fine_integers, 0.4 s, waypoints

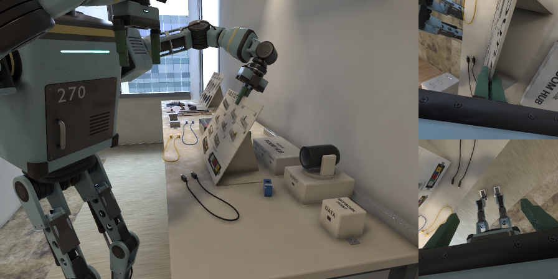R 362 -50 405, 0 0 -100, 0 -100 0, 110. L 476 372 239, -39 -34 -86, 70 49 -51, 3. Base. Camera 786 -583 417, -40 86 -31, 91 41 -1
36183,-5016,40477,-31400,18,-17,11000,47589,37250,23915,-12987,-25405,7320,285,0,0,0

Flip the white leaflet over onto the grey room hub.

36201,-5004,40470,-31403,19,-13,11000,47601,37270,24512,-12972,-25356,7405,12,-15,-2,0
